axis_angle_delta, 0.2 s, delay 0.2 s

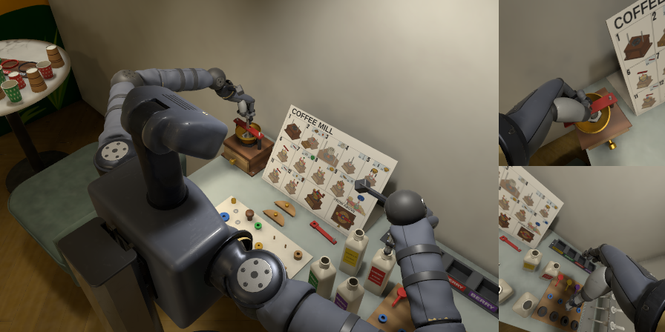R 440 -329 1140, 0 0 -100, 100 0 0, 96, tips 15 -12 123, 21 106 124, 4 106 125, -13 107 122, -28 104 102. L 642 379 974, -11 -23 -97, -99 6 10, 0, tips 37 -62 87, 17 -57 127, 5 -46 88, -11 -44 89, -29 -47 89. Base. Camera -221 -497 1939, 51 51 -70, 70 -71 -1

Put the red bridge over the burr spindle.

right position: 0.0 0.0 0.0
left position: 0.0 0.1 0.0; rotation: 0.38 -0.87 0.31 0.6; thumb: -1.7 1.9 -0.7; index: 0.0 0.9 -0.2; middle: 0.0 0.3 -1.3; ring: 0.1 0.4 -2.2; little: 0.7 0.8 -2.9
base: 0.0 0.0 -0.1
